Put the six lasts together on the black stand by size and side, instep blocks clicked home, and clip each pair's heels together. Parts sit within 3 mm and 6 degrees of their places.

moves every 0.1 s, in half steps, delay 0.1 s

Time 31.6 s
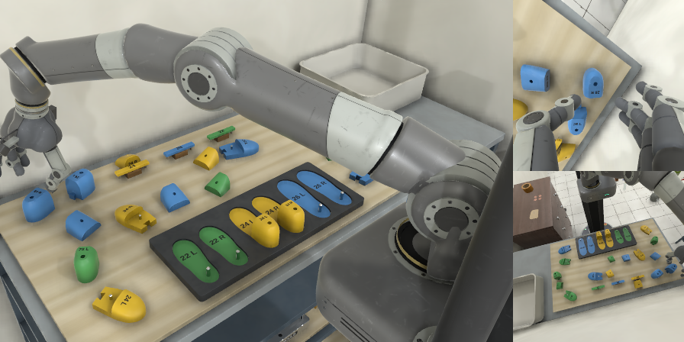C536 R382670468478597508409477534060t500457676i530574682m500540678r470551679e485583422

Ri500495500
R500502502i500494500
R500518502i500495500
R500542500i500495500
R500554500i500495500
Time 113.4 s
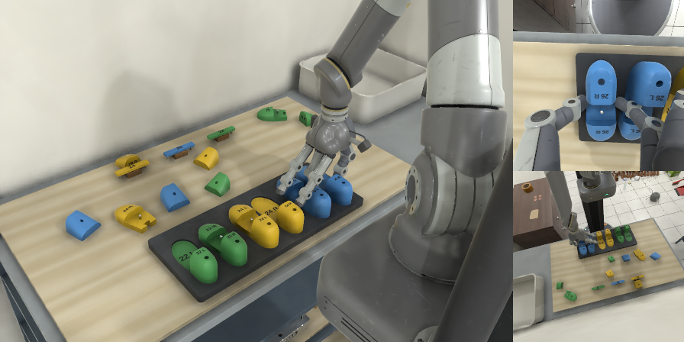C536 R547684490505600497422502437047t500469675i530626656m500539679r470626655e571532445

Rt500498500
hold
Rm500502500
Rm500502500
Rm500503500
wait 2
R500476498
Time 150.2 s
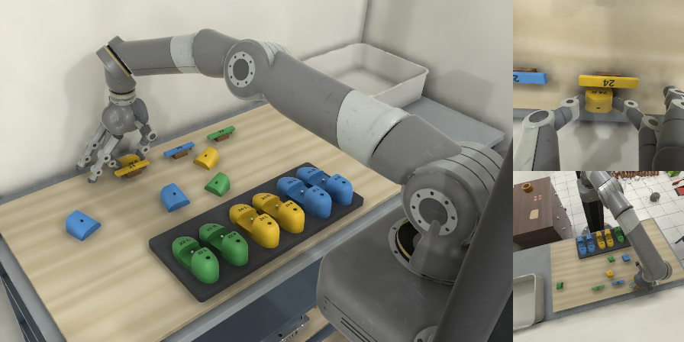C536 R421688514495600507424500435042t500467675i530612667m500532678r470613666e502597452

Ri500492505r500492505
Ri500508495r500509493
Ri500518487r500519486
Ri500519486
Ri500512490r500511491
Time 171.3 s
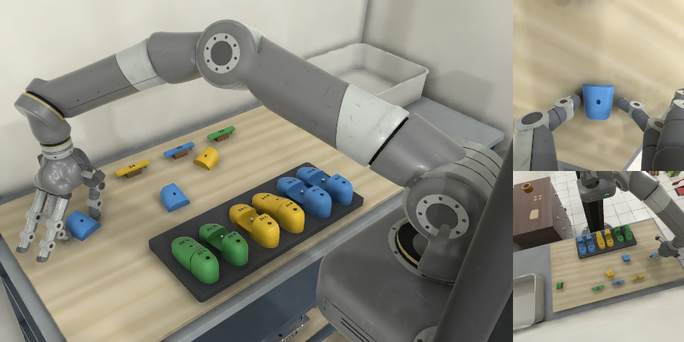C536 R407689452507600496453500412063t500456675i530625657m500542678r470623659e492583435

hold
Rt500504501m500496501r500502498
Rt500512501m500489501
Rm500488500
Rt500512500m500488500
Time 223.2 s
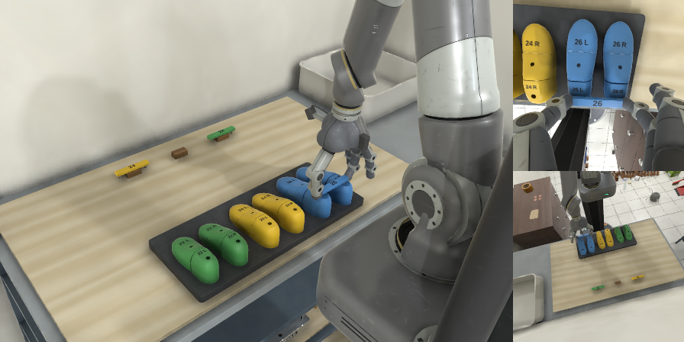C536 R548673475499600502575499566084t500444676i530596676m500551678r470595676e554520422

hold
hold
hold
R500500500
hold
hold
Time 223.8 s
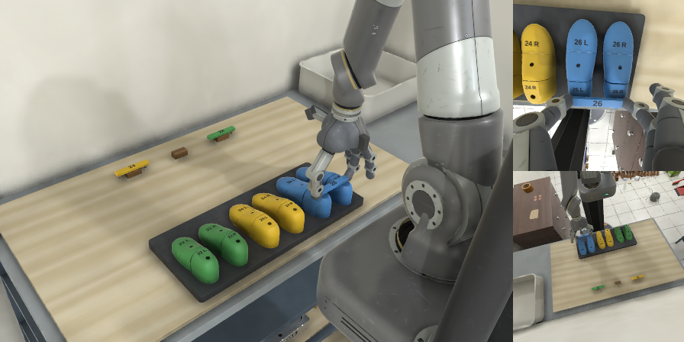C536 R548673475499600502575499566084t500444676i530596676m500551678r470595676e554521422

hold
Rt500516499i500499500m500475497
Rt500507500m500489500
Rt500499500i500501500m500501500
Rt500498500i500501500m500502500
Rt500497501m500503500
Rt500496501m500503500
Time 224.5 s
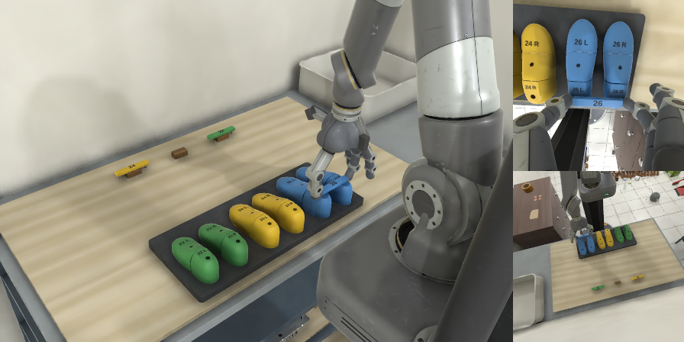C536 R548674475499600502575499566088t500443676i530596676m500553678r470595676e554521422

Rt500490501i500512494m500511500r500512494
Rt500485500i500517490r500520489
Rt500488499i500521487
Rt500494499i500517487r500515490
Rt500501499i500512491r500512491
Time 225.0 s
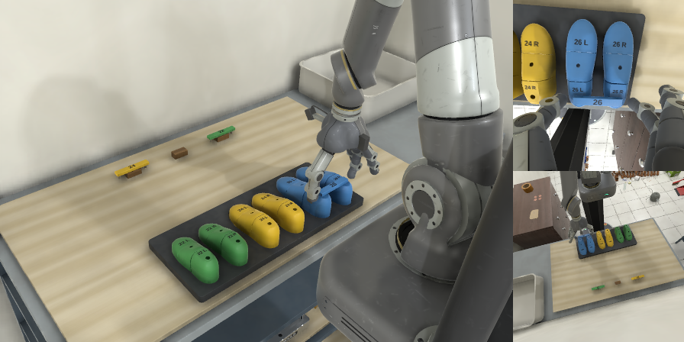C536 R548674475499600502575499566111t500430677i530611668m500564678r470611667e554521422

Rt500504500r500510492
Rt500505500
R500498500t500502500i500505496m500497500
R495484505500494500500t500505500
R490466512500484500500
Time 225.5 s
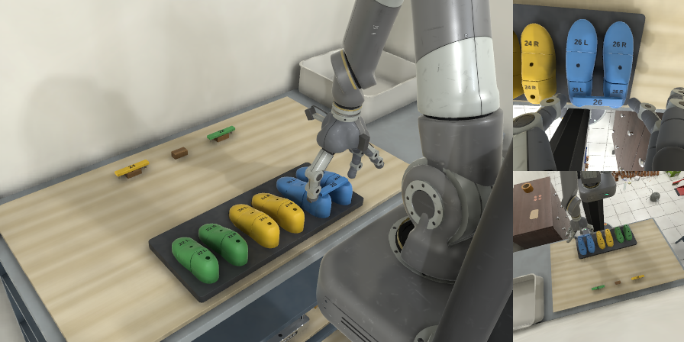C536 R548673475499600502575499566109t500432676i530622660m500564678r470624658e554521422

R472464531500460500500
R451474554500434498500i500499500m500494500r500500501
R438488568498420498500t500499500i500500499m500499500r500501499
R434498571500416500500t500502500i500499500m500494500r500499501
R436502571500416500500t500501500i500502499m500502500r500499500
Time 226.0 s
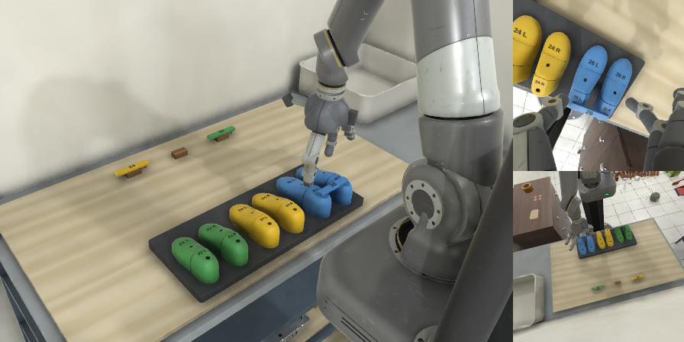C536 R538666486499600502538499592101t500435676i530623658m500559678r470625657e553521423

R436506571500416500500i500501500r500503497
R435510573502414500500t500501500i500501500
R435510573502414500500m500502500r500503497
R436510571502416500500r500503497
R436512571502416500500r500503497
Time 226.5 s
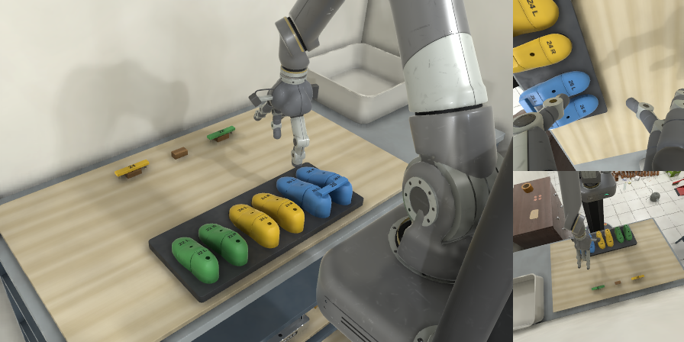C536 R520668506499600501458499591102t500436676i530625657m500561678r470622660e549531439

R436514571502414500500r500503497
R436514571502414500500
R436516571502416500500
R436516571502416500500r500503497
R436518571502414500500
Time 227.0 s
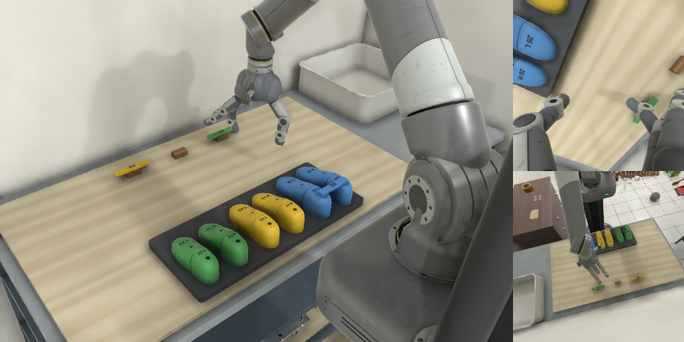C536 R502672525499600500405500532102t500436676i530624657m500561678r470619662e546547456

R436518571502416500500r500503497
R436518567504420501500r500503497
R441516564504424503500r500503497
R451512554502436500500
R463510544502452500500r500505496
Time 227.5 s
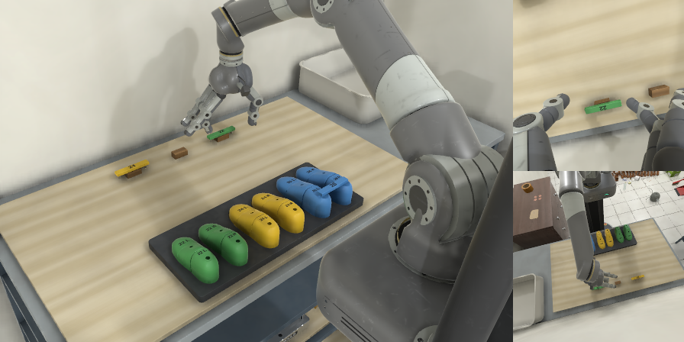C536 R484677543499600500410499456102t500436676i530624658m500561678r470616664e538572468

R477506526504470501500
hold
Rr500505496
Rr500504496
hold
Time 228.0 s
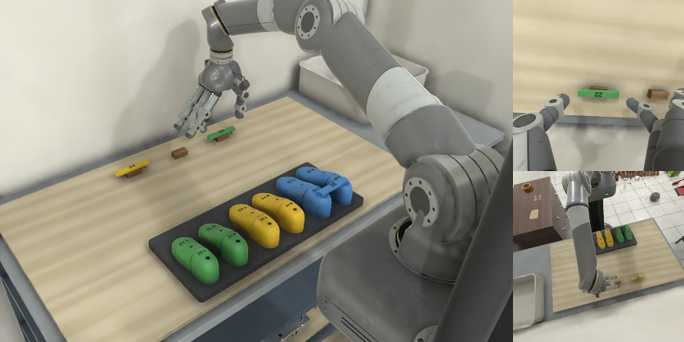C536 R479678549499600501424500435102t500436676i530624658m500561678r470621660e533583470

R500514500r500504496
R498532500
R498540502
R500534502
R500520500
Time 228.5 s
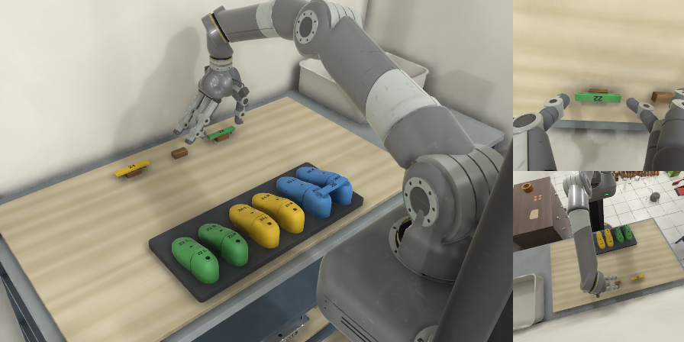C536 R479684550499600501424500435102t500436676i530624658m500561678r470621660e533586471

hold
hold
hold
Rt500506500m500494500r500503497
Rt500512500m500488500
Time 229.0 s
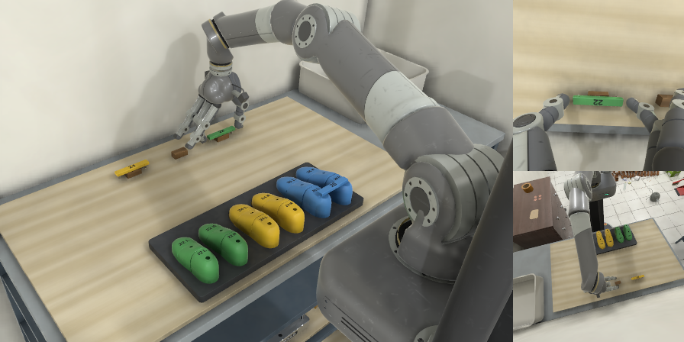C536 R479686550499600501424500435102t500436676i530624658m500561678r470621660e532587471

Rm500488500
Rt500509500m500489500r500504496
Rt500498500m500494500r500504496
Rt500505500i500497503m500483499r500501499
Rt500513499i500493506m500473496r500497502
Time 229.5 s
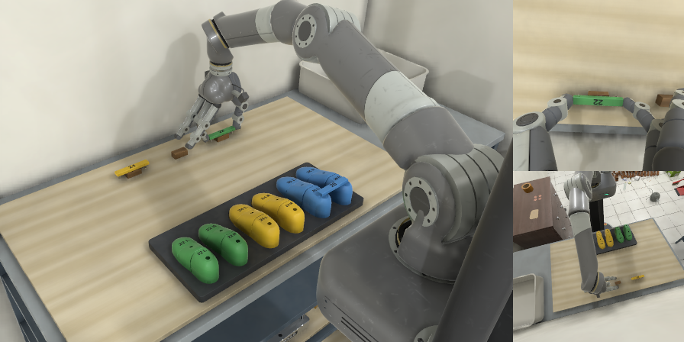C536 R479686550499600501424500435087t500443676i530624658m500553678r470620661e533587471

Rt500516499i500490508m500474496r500494505
R500494500t500521498m500472495r500494505
R500470498i500492506m500472495r500496503
R502450488i500492505r500496502
R504444460i500492505m500471495r500497502
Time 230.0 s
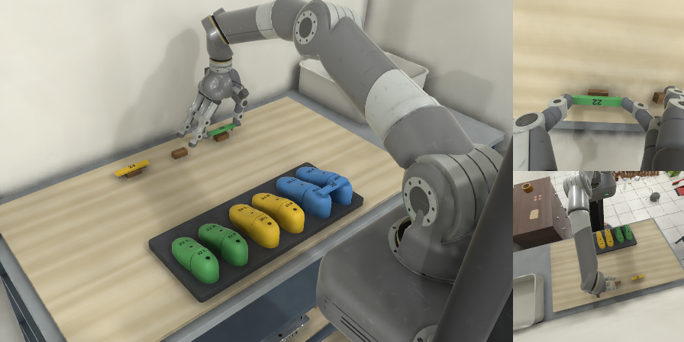C536 R479682549499600501424500435084t500443676i530613667m500550678r470611668e533585471

R505450432t500519498i500492505r500498501
R505456411i500492505r500495503
R507462400
R507468389
R508472383i500498501r500496502
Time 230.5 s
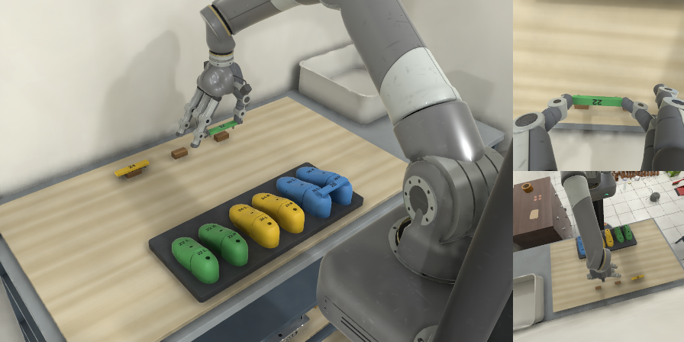C536 R480670528499600502424500436084t500443676i530601674m500550678r470605672e539559462

R507476379e526424448
R507480377e525432446
R509482379i500499500r500497502e517438440
R507484379e512442437
R505484377
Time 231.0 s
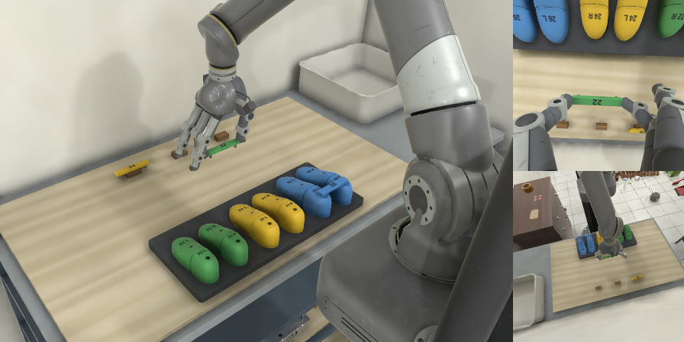C536 R483664495499600502423501436084t500443676i530599675m500550678r470601674e546538446

R507486377i500497501r500500499
R507490377
R507492377
R507494379i500498501r500496501
R507498379
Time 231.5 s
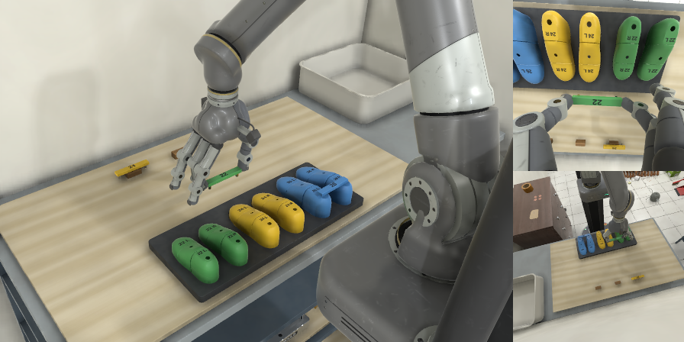C536 R485661461499600502424500436084t500443676i530596676m500550678r470600674e548525428

R507502379
R506506381
R506514391500500502500
R505522409
R503530440
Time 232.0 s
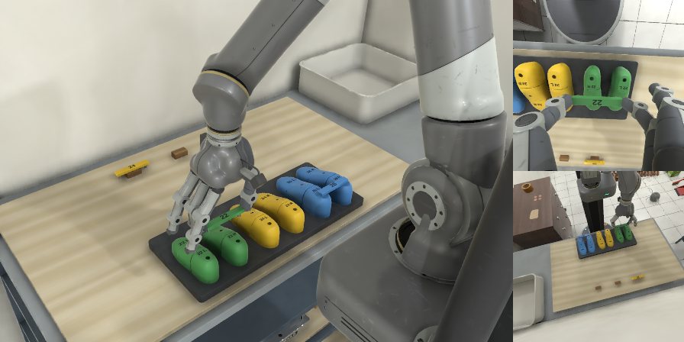C536 R487663429498600503423500436084t500443676i530595676m500550678r470595675e549518412

R501538472
R500532492
hold
R500500500
hold
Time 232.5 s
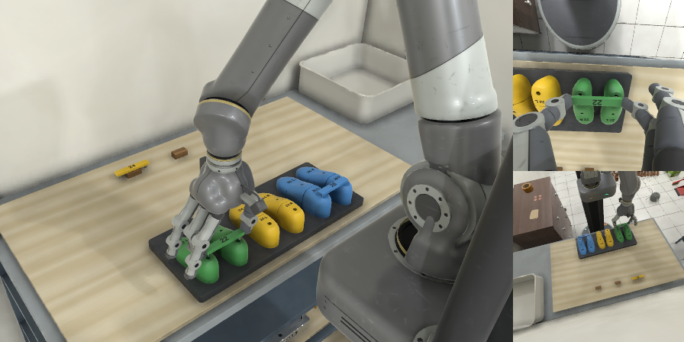C536 R487670423498600502423500436084t500443676i530595676m500550678r470595675e544520413

hold
R498502502498498500500
R498506500496498501500
R498508500
R500508500
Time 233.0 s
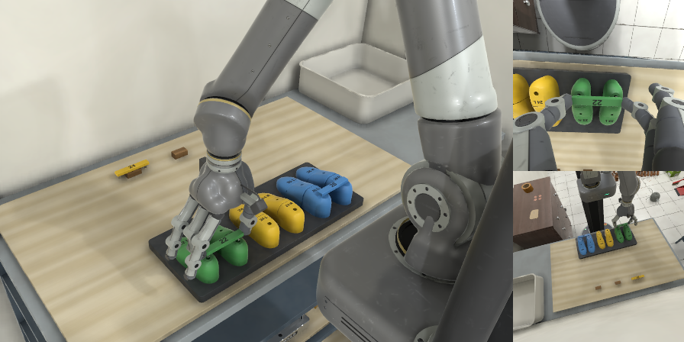C536 R487671423498600500424498435084t500443676i530595676m500550678r470595675e544520414

R500508500
R500508500
R500508500
R500508500
R500506500
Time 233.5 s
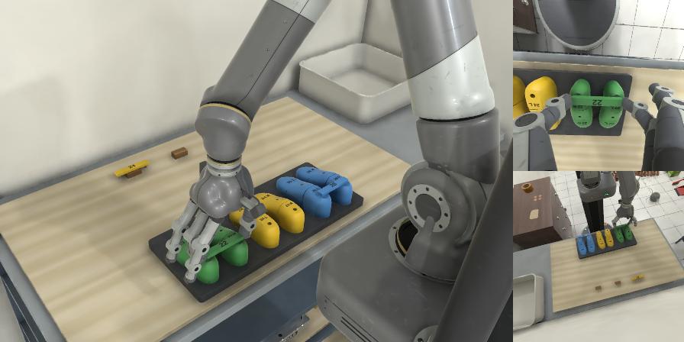C536 R487673423498600500424498435084t500443676i530595676m500550678r470595675e542521416

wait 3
Rt500517499m500474496r500499501
Rt500508500m500488499
Rt500499500m500501500r500501500
Rt500499500m500502500r500500499
Rt500497500m500503500
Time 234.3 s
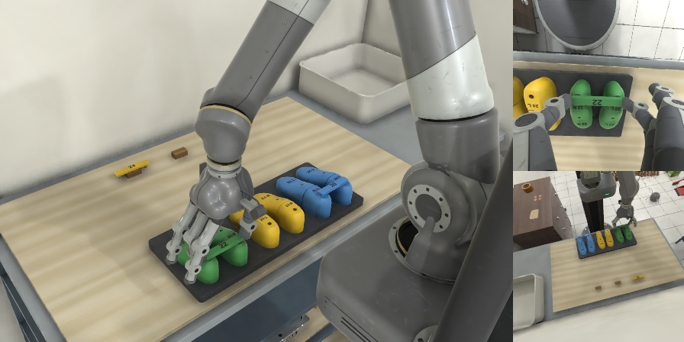C536 R487674423498600500424498435087t500442676i530595676m500552678r470595676e542521416

Rt500496501m500503500
Rt500495501i500502499m500504500r500503499
Rt500495500i500509496m500507500r500509496
Rt500495500i500517491m500510500r500517491
Ri500519489m500508500r500521488
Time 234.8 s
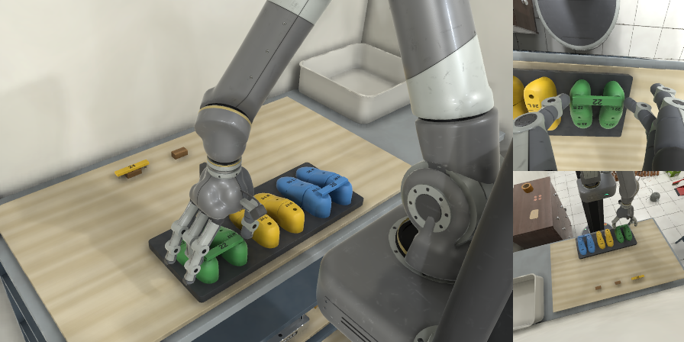C536 R487674423498600500424498435098t500436676i530600674m500558678r470600673e542521416

Rt500498500i500515490r500515490
Ri500511491r500512491
Ri500509493r500508494
Ri500508493
Rm500499500r500504497
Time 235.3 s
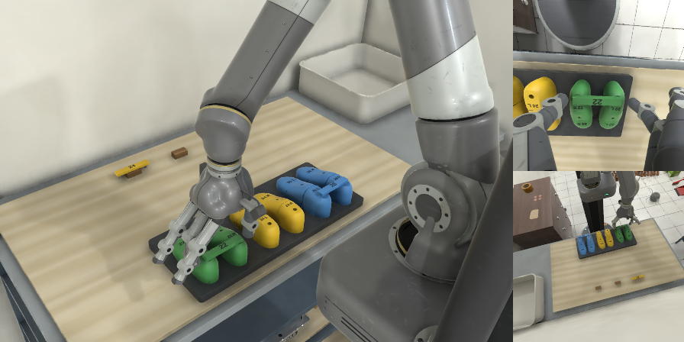C536 R487674423498600500424498435107t500433676i530621660m500564678r470622659e542521416

R500484502t500501500m500498500r500501499
R497462506t500506500i500498502m500489500r500497503
R481456527t500500499i500501500m500499500r500500499
R459466555t500508500i500497502m500489500r500498502
R440484580t500500499i500501499m500504500r500501499
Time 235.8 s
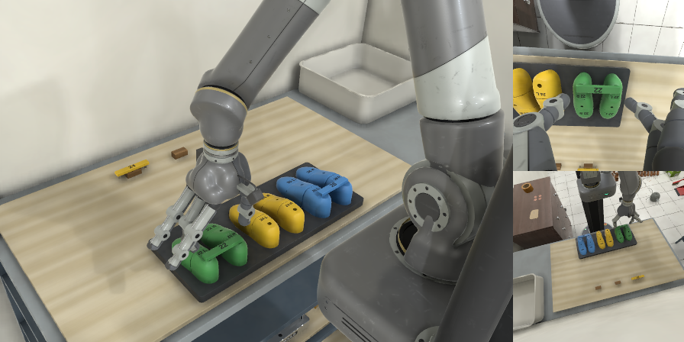C536 R484666427497600500424498435099t500436676i530624657m500559678r470623659e546520414

R432496591i500502498r500504496
R431504595t500498500i500503497r500503497
R431510595i500505496r500503497
R429514594502500498500r500504496
R429516594
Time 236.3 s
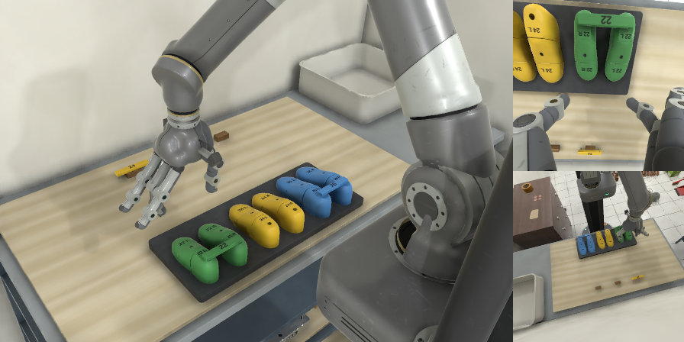C536 R465666452499600499424498435101t500437676i530621660m500561678r470622660e537529429

R430516592
R431518593
R431520593
R430520592r500504496
R430520591
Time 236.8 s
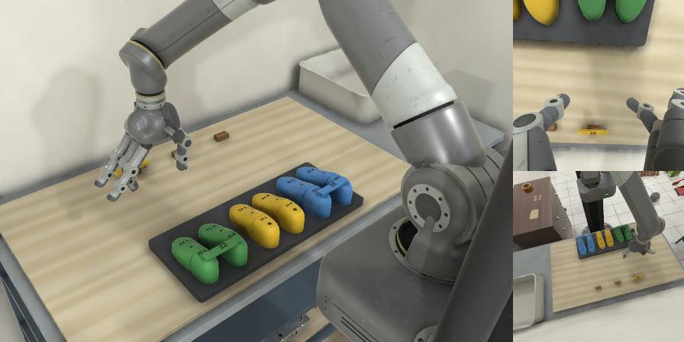C536 R446671478500600500424499435102t500436676i530623658m500561678r470622659e524547443

R433522587
R440522580
R446518569
R457514557
R465510544
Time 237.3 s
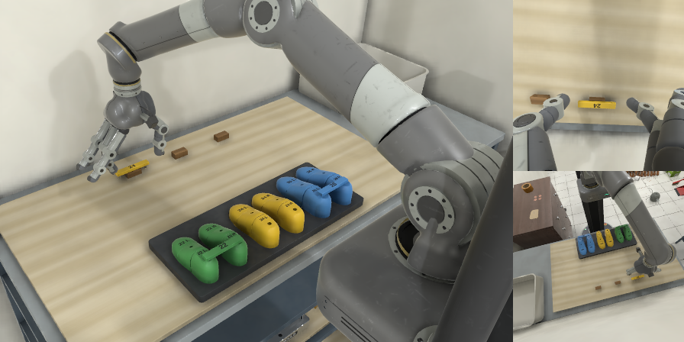C536 R429677499500600499424499435102t500436676i530624658m500561678r470622659e510572451

R479506526
R492502511
hold
hold
R500504500
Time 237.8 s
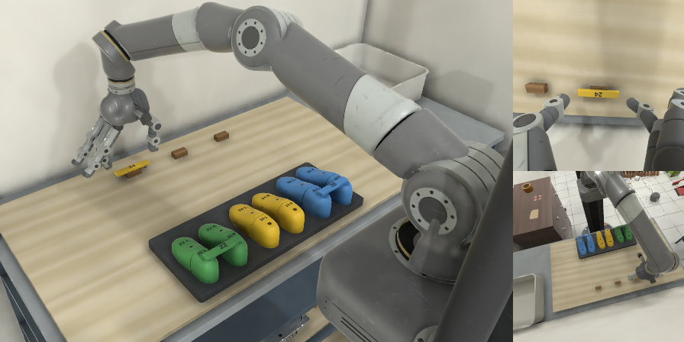C536 R426678504499600500424499435102t500436676i530624658m500561678r470622659e505582451

R500520500
R500534500
R498538500
R498532500
R500516500
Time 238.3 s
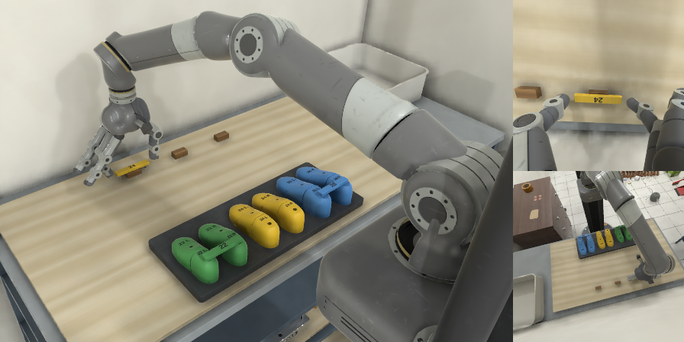C536 R425685504499600500424499435102t500436676i530624658m500561678r470622659e505585452

hold
hold
R500500500
Rt500504500i500501499m500496500r500503497
R500504500500502498500t500512500m500488500
R500504500
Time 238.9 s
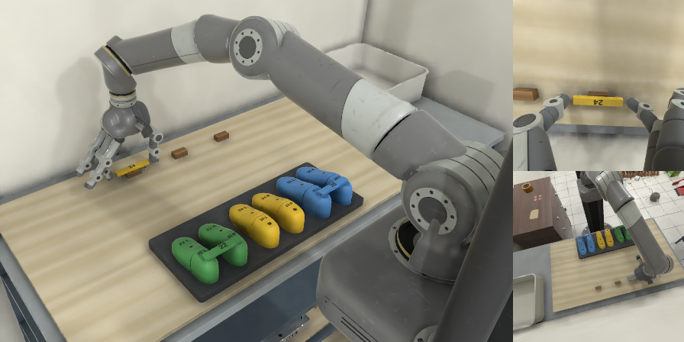C536 R425686504499600500424499435101t500437676i530623658m500561678r470622660e504587452

R500504500498500498500t500509500m500488500r500503497
Rt500497500m500496500
R500500500500500500500t500503500i500499501m500485499r500501499
Rt500511500i500495504m500475497r500497502
Rt500516499i500492507m500473496r500494505
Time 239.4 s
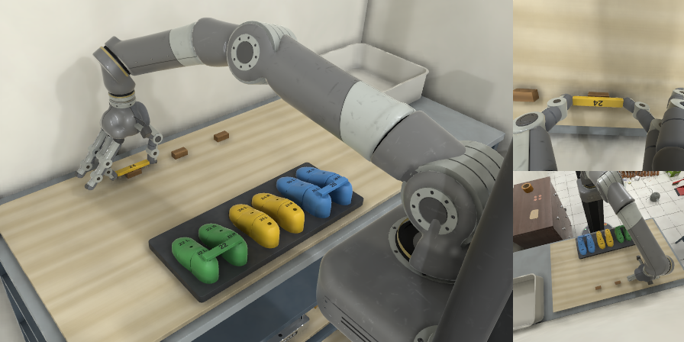C536 R425687504500600500424500435087t500442676i530622659m500552678r470620661e503588452

Rt500521498i500491507m500472495r500493505
Ri500492506r500495504
R500496500t500521498i500492506r500496503
R500476500t500520498i500493504m500472495r500494504
R504452499r500497502
